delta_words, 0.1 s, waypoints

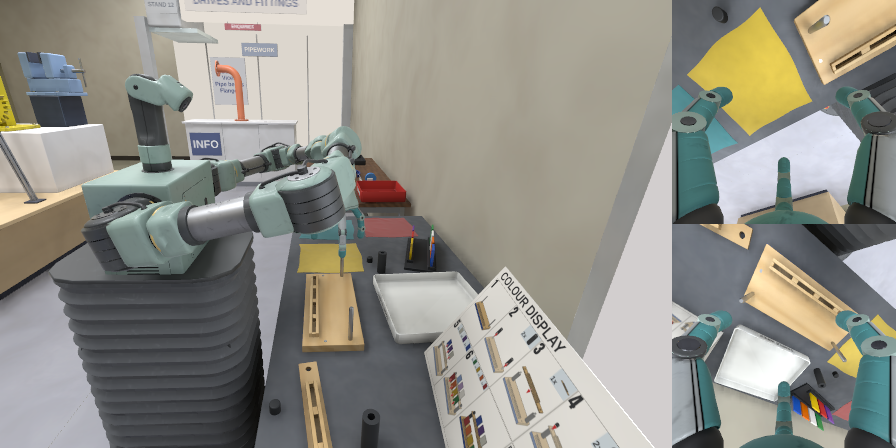R 13 350 774, 0 100 0, -9 0 100, 126, tips 0 -71 147, 62 36 147, -62 36 147. L -41 409 1107, 0 100 0, 2 0 -100, 126, tips 0 71 147, 61 -35 147, -61 -35 147. Base. Camera 617, 1 37 93, 100 -1 0

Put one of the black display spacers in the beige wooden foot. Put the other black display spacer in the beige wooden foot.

R right 16 down 14 near 98 ccw 13 close 28t500510500i485491500m515491500 L right 54 down 17 near 9 cw 4 close 26t500491500i486508500m514508500 B500500500
